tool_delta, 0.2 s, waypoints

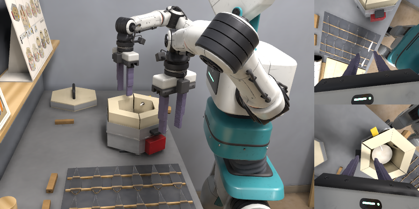R -103 442 1141, 1 100 0, 59 0 -81, 59. L 69 416 796, 0 100 0, 77 0 64, 53. Base. Camera 1493, 3 40 92, 100 -7 0

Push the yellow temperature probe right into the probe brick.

R494497500501499493500 L500500501500500501500 B500500500
